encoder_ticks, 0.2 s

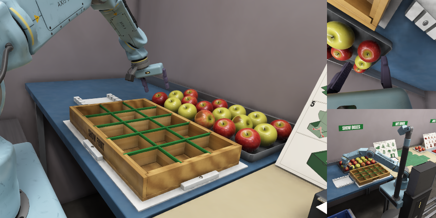R joints -45 59 -8 62 -28 56 -8, 628 424 78, 34 -7 -94, -62 73 -28, 72. Torso joints 484. Base. Camera 106 -357 299, 58 75 -30, 80 -59 8
1540,2723,1960,2749,1731,2681,1962,72,484,0,0,2048

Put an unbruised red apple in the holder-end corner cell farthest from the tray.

1545,2741,1962,2737,1733,2674,1963,72,484,0,0,2048
